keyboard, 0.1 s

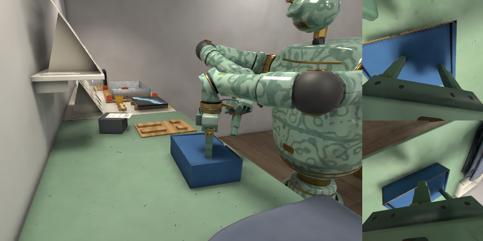R 192 278 754, -22 84 -49, 31 -41 -85, 0. L 96 304 675, 0 100 -2, -16 -1 -99, 85. Base. Camera 391, 1 30 95, 100 -2 0

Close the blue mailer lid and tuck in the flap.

R> r15 L> d1 r15 s1
